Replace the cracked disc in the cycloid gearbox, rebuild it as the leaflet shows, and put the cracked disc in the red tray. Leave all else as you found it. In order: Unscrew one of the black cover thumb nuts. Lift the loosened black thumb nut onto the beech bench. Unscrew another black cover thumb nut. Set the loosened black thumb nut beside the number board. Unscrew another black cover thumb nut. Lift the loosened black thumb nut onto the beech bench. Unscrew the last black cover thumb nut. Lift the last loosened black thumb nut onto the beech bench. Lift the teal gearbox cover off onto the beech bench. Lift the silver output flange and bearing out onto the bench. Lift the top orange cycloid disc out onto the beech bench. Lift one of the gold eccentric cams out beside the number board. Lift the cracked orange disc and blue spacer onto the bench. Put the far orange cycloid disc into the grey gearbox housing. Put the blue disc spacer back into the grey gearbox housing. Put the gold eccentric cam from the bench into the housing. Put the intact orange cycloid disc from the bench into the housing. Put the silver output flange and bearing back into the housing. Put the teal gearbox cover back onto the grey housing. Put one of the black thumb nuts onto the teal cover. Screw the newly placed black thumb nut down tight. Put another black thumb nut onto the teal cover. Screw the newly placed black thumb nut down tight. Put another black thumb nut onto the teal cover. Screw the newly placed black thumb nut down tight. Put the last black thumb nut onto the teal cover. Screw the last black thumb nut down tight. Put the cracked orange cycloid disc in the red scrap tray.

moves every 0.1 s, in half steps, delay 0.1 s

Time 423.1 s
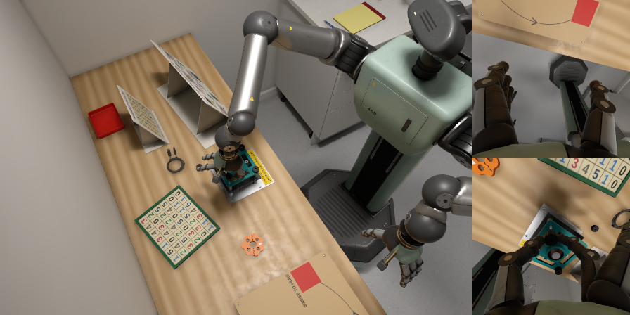C559 R486761395495600503408494539021t500480645i523603628m500518648r477603629e515661459 L595732317500600500440500580126t500576645i523426647m500426647r477426647e669649312

R498532502
R500534502
R502528502
R502518502
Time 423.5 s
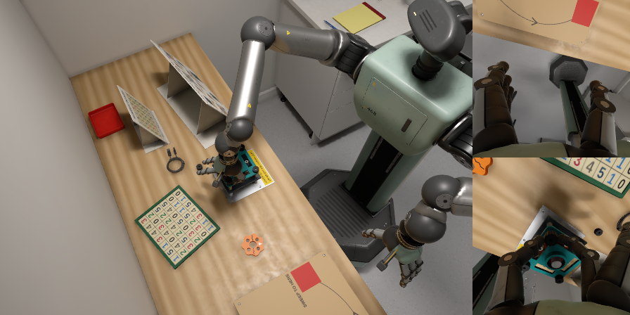C559 R485768395495600503408494539021t500480645i523603628m500518648r477603629e513665458 L595732317500600500440500580126t500576645i523426647m500426647r477426647e669649312

R502508502
hold
hold
R500502502
